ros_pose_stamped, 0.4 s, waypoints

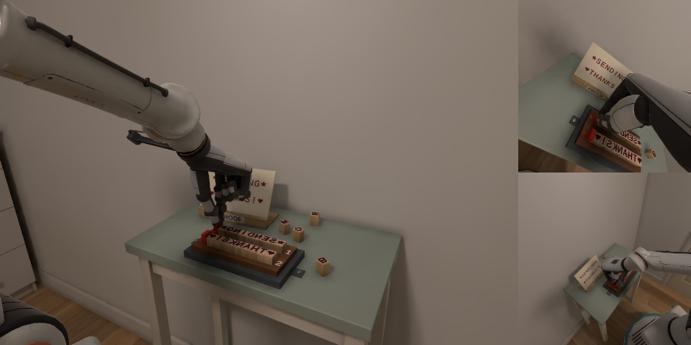R 477 200 892, 1 0 -100, 94 35 1, 0, tips 21 58 176, 23 76 179, 9 62 97, -14 58 87, -31 57 79. Base. Camera 115 -397 1238, 60 73 -33, 77 -64 -3
pose: {position: {x: 0.4770, y: 0.2002, z: 0.8918}, orientation: {x: 0.569, y: 0.822, z: 0.001, w: 0.005}}
gripper: {position: 0.0000}
thumb: {thumb_x: 0.0209, thumb_y: 0.0581, thumb_z: 0.1764}
index: {index_x: 0.0232, index_y: 0.0756, index_z: 0.1785}
middle: {middle_x: 0.0089, middle_y: 0.0621, middle_z: 0.0972}
ring: {ring_x: -0.0140, ring_y: 0.0584, ring_z: 0.0866}
little: {little_x: -0.0306, little_y: 0.0568, little_z: 0.0785}
base: {forward: 0.0000, left: 0.0000, turn_left: 0.000}

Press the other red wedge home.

pose: {position: {x: 0.4744, y: 0.1992, z: 0.8745}, orientation: {x: 0.566, y: 0.824, z: -0.001, w: 0.005}}
gripper: {position: 0.0002}
thumb: {thumb_x: 0.0228, thumb_y: 0.0802, thumb_z: 0.1693}
index: {index_x: 0.0262, index_y: 0.0564, index_z: 0.1715}
middle: {middle_x: 0.0089, middle_y: 0.0628, middle_z: 0.0930}
ring: {ring_x: -0.0141, ring_y: 0.0596, ring_z: 0.0828}
little: {little_x: -0.0296, little_y: 0.0578, little_z: 0.0754}
base: {forward: 0.0003, left: -0.0003, turn_left: 0.000}
